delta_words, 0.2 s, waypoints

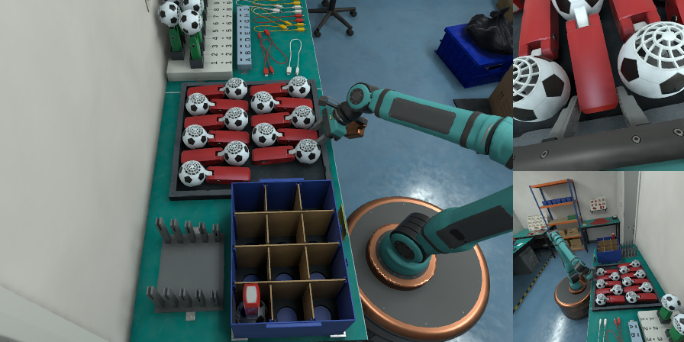R 190 985 790, -59 81 -2, -3 0 100, 53. Base. Camera 1014, 0 83 55, 100 0 0

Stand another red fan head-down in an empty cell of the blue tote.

R right 0 close 14 B500500500
